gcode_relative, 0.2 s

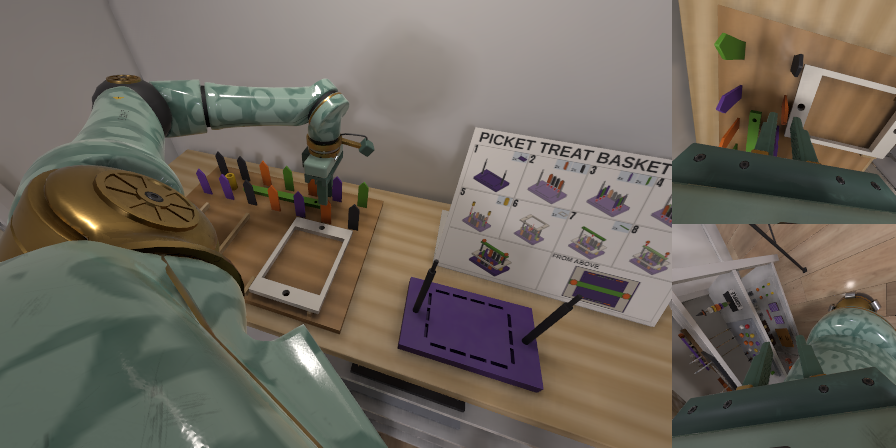R 147 -298 538, 54 37 -76, -69 -32 -65, 34. L 395 489 925, -1 0 -100, -82 -58 1, 20. Base. Head 54 47. Camera 115 65 1370, 40 55 -73, 81 -59 0

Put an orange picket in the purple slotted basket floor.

T2 G91 G1 X-0.5 Y-0.7 Z-14.5
